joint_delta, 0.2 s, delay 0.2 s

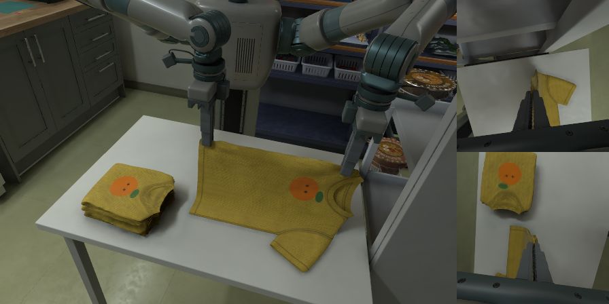R joints 119 15 -109 93 -63 79 -10, 591 -13 176, 0 0 -100, -99 16 0, 4. L joints -49 143 44 90 123 -74 116, 644 315 175, 0 -1 -100, 99 -16 0, 4. Torso joints 599. Base. Camera 1204 85 612, -79 -6 -60, -11 99 5

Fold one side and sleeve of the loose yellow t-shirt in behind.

R504504486560460460558496 L514474484571457557540499
